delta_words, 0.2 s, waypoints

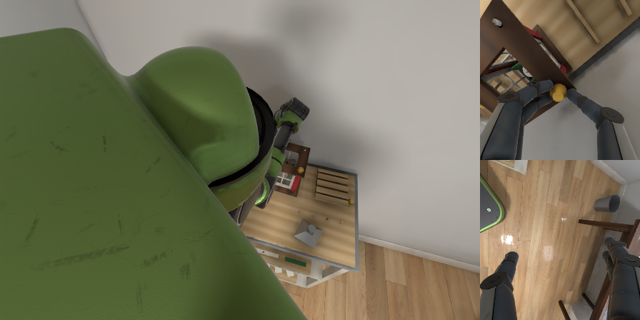R 405 887 -250, 43 90 2, 90 -43 3, 126, tips 0 -75 146, 12 74 147, -12 74 147. L 181 786 673, 3 100 -5, -43 5 90, 21, tips 0 19 145, 12 -19 146, -12 -19 147. Base. Head 68 55. Camera 998, 0 82 58, 100 0 0

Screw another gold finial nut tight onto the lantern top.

R right 0i500500500m500500500 L left 1 near 1 tipaway 1 ccw 41 tipleft 1 close 1t500501501i500500500m500502500 B500500500
